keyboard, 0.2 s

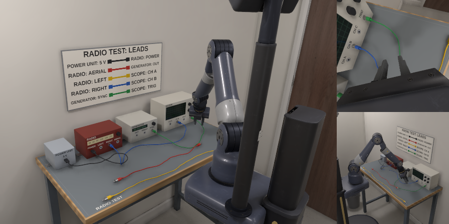R 204 646 1454, 9 89 45, 98 1 -20, 31. Base. Camera 744, 1 37 93, 100 -4 0

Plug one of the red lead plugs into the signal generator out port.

> a1 f5 s29 e8
